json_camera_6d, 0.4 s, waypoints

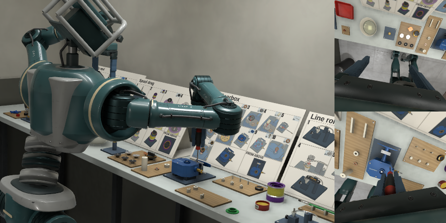R 110 110 1862, -5 98 21, 96 10 -26, 20. L -246 -148 2056, -5 98 20, 64 19 -74, 110. Base. Camera 1416, 5 -98 -20
{"right": {"position": [0.110, 0.110, 1.862], "rotation": [0.271, -0.189, 0.944, 0.962, 0.099, -0.256], "gripper": 0.020}, "left": {"position": [-0.246, -0.148, 2.056], "rotation": [0.763, -0.093, 0.639, 0.644, 0.187, -0.742], "gripper": 0.110}, "base": [0.000, 0.000, 0.000]}

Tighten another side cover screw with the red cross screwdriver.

{"right": {"position": [0.109, 0.115, 1.863], "rotation": [0.564, -0.142, 0.813, 0.824, 0.156, -0.544], "gripper": 0.000}, "left": {"position": [-0.245, -0.148, 2.056], "rotation": [0.763, -0.093, 0.639, 0.644, 0.187, -0.742], "gripper": 0.110}, "base": [0.000, 0.000, 0.000]}
